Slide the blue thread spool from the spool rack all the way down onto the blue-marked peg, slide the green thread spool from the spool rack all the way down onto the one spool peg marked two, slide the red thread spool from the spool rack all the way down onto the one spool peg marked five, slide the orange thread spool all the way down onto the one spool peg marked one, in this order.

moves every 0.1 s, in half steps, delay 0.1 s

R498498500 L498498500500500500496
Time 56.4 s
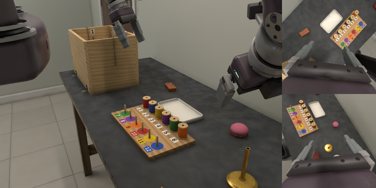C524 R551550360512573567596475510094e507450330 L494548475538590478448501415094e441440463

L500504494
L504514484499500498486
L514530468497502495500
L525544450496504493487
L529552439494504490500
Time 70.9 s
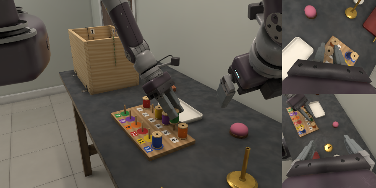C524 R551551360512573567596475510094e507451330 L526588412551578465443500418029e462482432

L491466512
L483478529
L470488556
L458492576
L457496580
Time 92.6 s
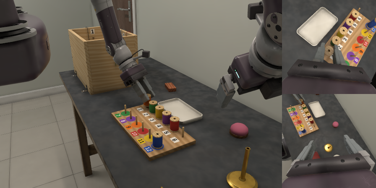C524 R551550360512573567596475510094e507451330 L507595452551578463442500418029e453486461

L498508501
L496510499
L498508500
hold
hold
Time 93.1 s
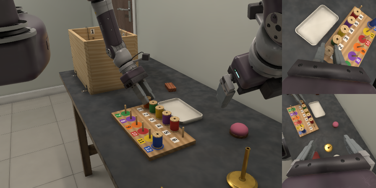C524 R551550360512573567596475510094e507451330 L507598452552577463442500419029e454489461

hold
L498502500500500500516
hold
hold
hold
L496490501
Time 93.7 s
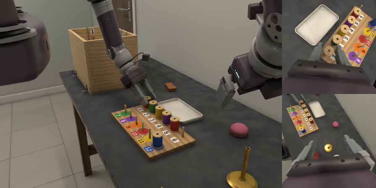C524 R551551360512573567596475510094e507451330 L507598452552578463442500419045e454489461

L496478501
L498462500
L500444500
L492428506
L478416515
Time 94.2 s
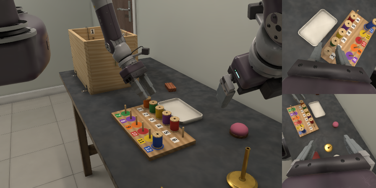C524 R551551360512573567596475510094e507451330 L506591452552578464442500418045e453482461

L461414525
L448422536
L445440538
L453460532
L466478522
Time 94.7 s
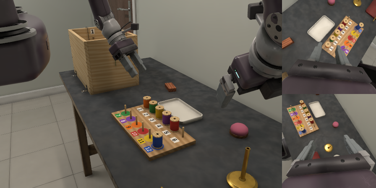C524 R551550360512573567596475510094e507451330 L496571459552577464443501418045e443463464

L483490510
hold
hold
hold
hold
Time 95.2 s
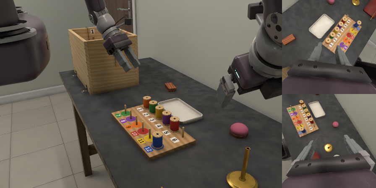C524 R551551360512573567596475510094e507451330 L492568462552578464442500418045e441460466

hold
hold
hold
hold
hold
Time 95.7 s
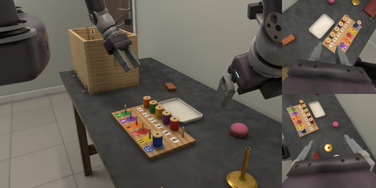C524 R551550360512573567596475510094e507451330 L492568462552578464442500419045e441460466

hold
hold
hold
hold
hold
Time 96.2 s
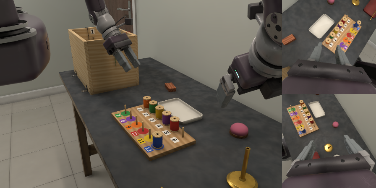C524 R551550360512573567596475510094e507451330 L492568462552578464442500419045e441460466

done
